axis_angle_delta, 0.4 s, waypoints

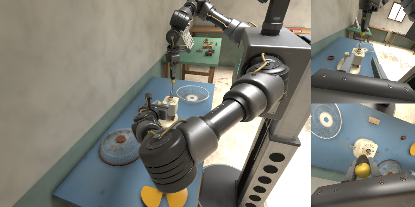R 458 -96 331, 0 1 -100, -51 86 1, 33. L 440 140 271, 0 -98 -18, -100 0 0, 50. Base. Camera 206 800 728, 32 -78 -55, -93 -36 -3

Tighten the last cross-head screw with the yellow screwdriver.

right position: 0.0 0.0 0.3; rotation: 0.00 0.00 1.00 44.7; gripper: 2.0
left position: -0.1 0.0 0.0; rotation: -0.15 -0.99 0.04 0.1
base: 0.0 0.0 0.0
